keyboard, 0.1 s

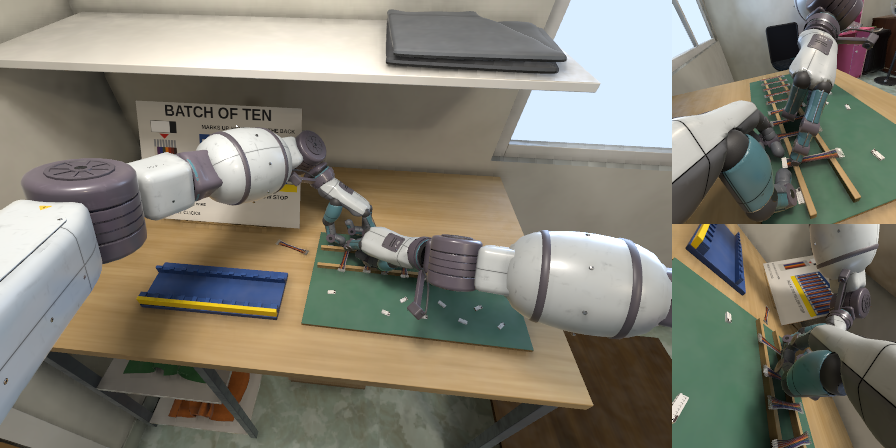R 99 607 481, 3 90 44, -79 -25 56, 0, tips 45 96 117, 41 131 152, 7 49 80. L 35 618 532, -1 92 -40, -99 4 11, 9, tips 24 -37 133, 27 -79 135, 9 -54 91. Base. Head 0 46. Camera 630, 0 71 70, 100 0 0

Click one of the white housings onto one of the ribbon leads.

R> a3 r6 w3 index -1 -1 1 L> a1
